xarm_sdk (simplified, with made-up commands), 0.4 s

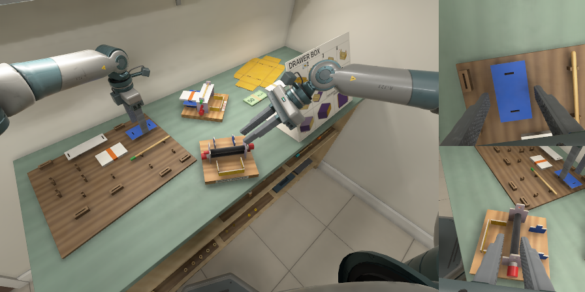R 525 -206 130, 5 70 -71, 100 -7 0, 28. L 759 145 45, 0 0 -100, -86 -50 0, 76. Base. Camera 131 -20 576, 63 -16 -76, -24 -97 0
right.set_servo_cartesian([525.2, -206.2, 130.0, 179.8, -45.0, 85.9])
right.set_gripper_position(184)
left.set_servo_cartesian([759.0, 145.4, 44.5, 180.0, -0.1, -59.9])
left.set_gripper_position(505)
base.move(0.0, 0.0, 0.0)

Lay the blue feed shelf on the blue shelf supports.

right.set_servo_cartesian([525.2, -206.2, 129.8, 179.8, -45.0, 85.9])
left.set_servo_cartesian([759.2, 144.8, 24.7, 180.0, -0.1, -59.9])
